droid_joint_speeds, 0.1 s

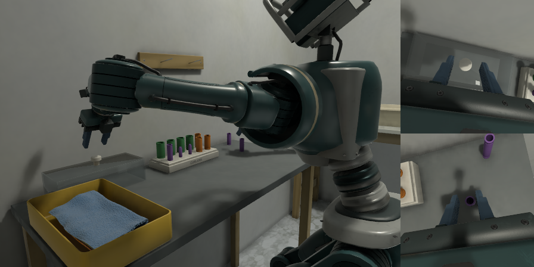R joints 83 71 -85 121 -121 68 54, 495 -296 93, 57 1 -82, 2 -100 1, 33. L joints 114 65 -113 96 -99 58 35, 581 376 157, 57 1 -82, 1 -100 0, 50. Torso joints 286. Base. Camera -237 741 345, 68 -70 -20, -72 -69 -2

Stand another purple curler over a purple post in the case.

[-0.06, 0.02, -0.02, 0.01, -0.07, -0.06, 0.03, 0.70, 0.00, 0.00, 0.00, 0.00, 0.00, 0.00, 0.00, 0.54, 0.000, 0.000, 0.000, 0.00]
